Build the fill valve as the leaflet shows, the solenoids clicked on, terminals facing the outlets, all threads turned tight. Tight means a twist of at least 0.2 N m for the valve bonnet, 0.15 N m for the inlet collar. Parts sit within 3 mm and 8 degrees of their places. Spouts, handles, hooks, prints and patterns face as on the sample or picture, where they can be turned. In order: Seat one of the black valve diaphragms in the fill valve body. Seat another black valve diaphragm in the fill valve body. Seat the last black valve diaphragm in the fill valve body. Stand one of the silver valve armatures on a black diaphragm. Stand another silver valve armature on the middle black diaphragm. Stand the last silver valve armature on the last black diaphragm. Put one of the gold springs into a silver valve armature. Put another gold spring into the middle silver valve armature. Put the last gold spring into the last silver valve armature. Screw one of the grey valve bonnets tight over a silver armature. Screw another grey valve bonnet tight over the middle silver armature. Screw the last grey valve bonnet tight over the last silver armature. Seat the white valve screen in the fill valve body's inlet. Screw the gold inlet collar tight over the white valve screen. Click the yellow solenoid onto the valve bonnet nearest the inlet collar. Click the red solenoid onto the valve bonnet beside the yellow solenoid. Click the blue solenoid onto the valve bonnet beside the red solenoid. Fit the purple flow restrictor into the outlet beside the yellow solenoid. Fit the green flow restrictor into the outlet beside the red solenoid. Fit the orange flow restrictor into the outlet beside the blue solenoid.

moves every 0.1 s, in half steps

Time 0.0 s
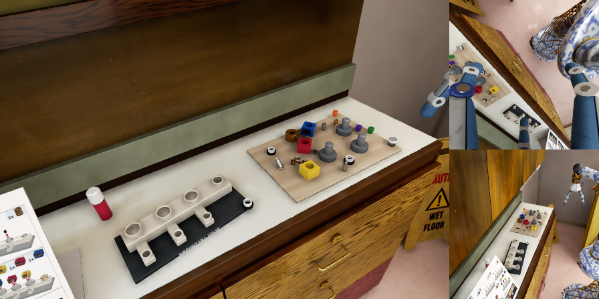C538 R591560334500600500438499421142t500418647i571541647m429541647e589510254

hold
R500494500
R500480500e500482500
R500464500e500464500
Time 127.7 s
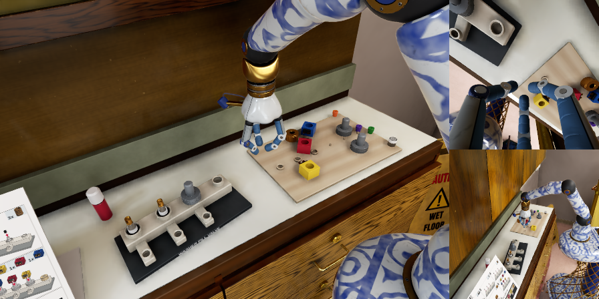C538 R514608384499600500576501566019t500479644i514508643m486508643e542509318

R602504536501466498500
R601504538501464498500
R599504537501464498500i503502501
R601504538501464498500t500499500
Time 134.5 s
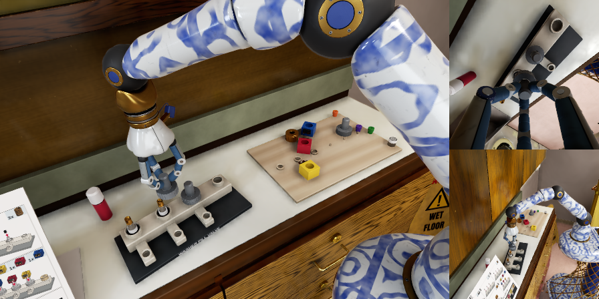C538 R456604357500600500569500428016t500485646i514509646m486508646e530523331

R471508487499486502500
R487504495
R496500499
R500500500
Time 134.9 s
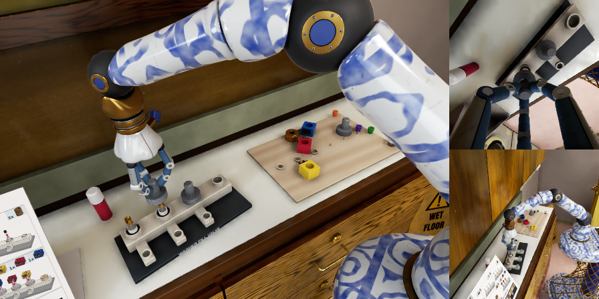C538 R451605356500600500574500433016t500485646i514509646m486508646e527526331

hold
R502500501
R502508501
R502518501
R502524501
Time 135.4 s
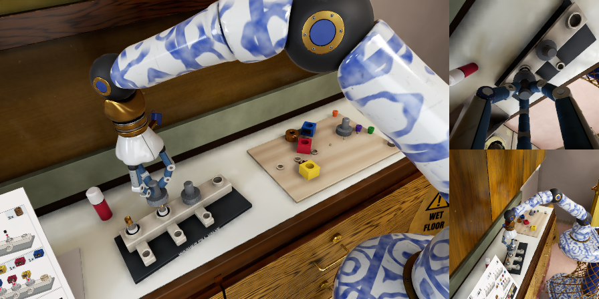C538 R452607356499600500574500432016t500485646i514509646m486508646e527526331

R502528501
R502526501
R500522500
R500520500
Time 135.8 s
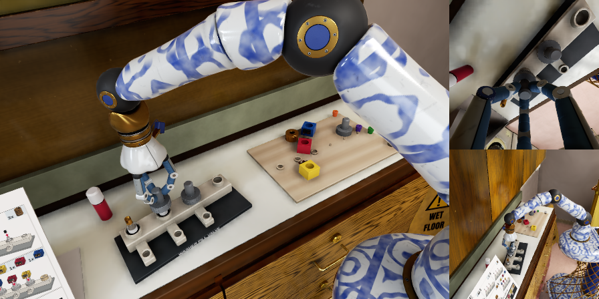C538 R452613356500600500574500432016t500485646i514509646m486508646e526527332

R500520500
R500520500
R500520500
R500520500
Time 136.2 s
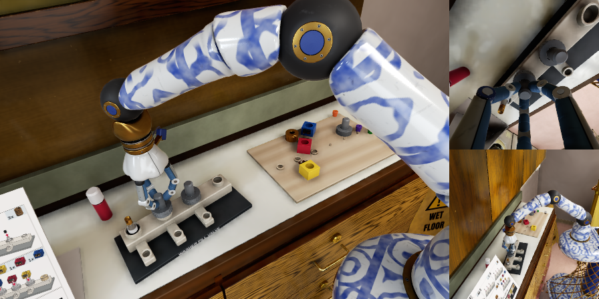C538 R452617356499600500574500432016t500485646i514509646m486508646e525529333

R503516499
hold
R500502500
hold
hold
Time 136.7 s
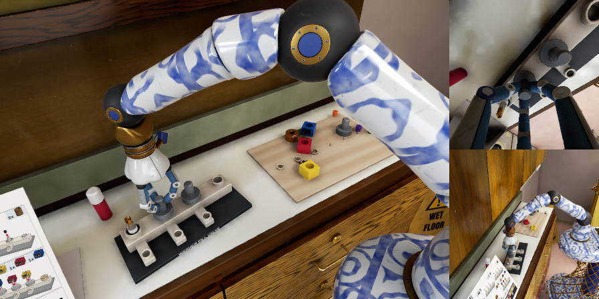C538 R452620356499600500574500432016t500485646i514508646m486508646e525529333

R500502500500522500500t500512494i484492491m515490491
R502502501500550500500t500513494i483491491m516490491
R502502501500576500500
R502502501498596499500e488498474
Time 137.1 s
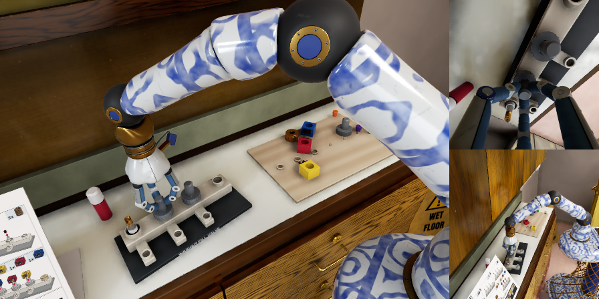C538 R452620356499600500547501412016t500485646i514508645m486508646e525529331

R502502501498604499500
R500502500500604500500
R503502499500604500500
R503502499500606500500
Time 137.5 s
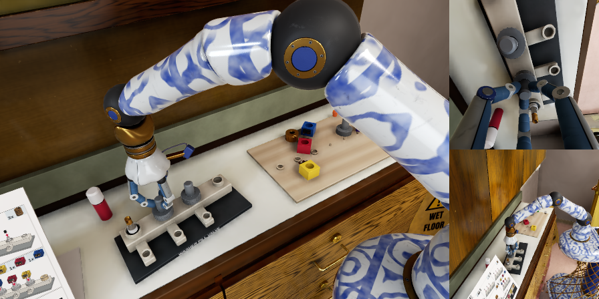C538 R452620356499600500471500404016t500485646i514508646m486508646e522528326

R501502498498606499500
R501502498498606499500
R501502498500604500500
R501502498500604500500
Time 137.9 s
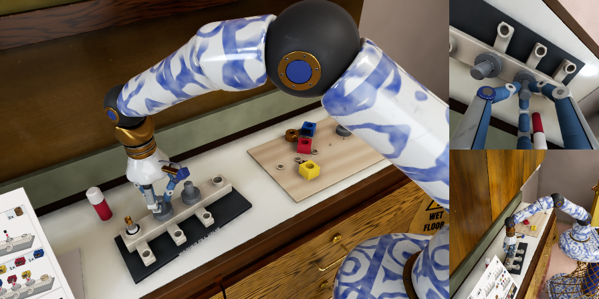C538 R452620356499600500412500453016t500485646i514508646m485508646e520528321

R501502498500606500500
R501502498498604499500
R501502498498604499500e486508474
R501502498500606500500
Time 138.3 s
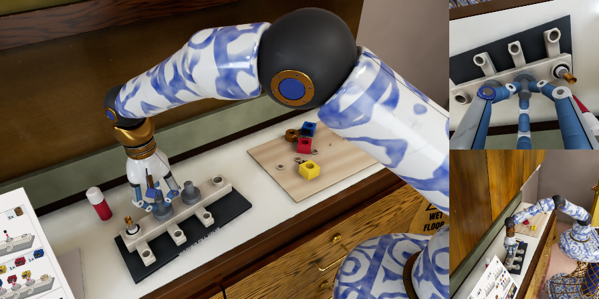C538 R453620356500600500404500529016t500486646i514509646m486508646e518529317

R499502497500606500500
R499502497500604500500
R499502497500604500500
R499502497500604500500
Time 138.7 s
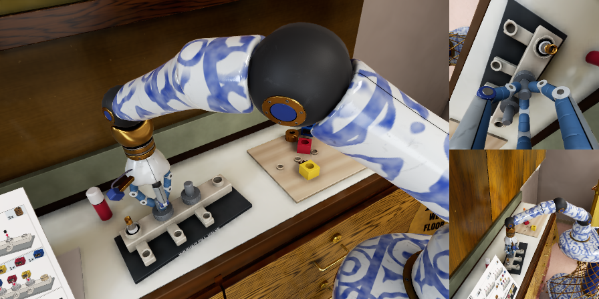C538 R452620355500600500445500584016t500486646i514509646m486508646e516531312

R498502499499604502500
R498502499499604502500
R498502499500604500500
R498502499500604500500e485518476
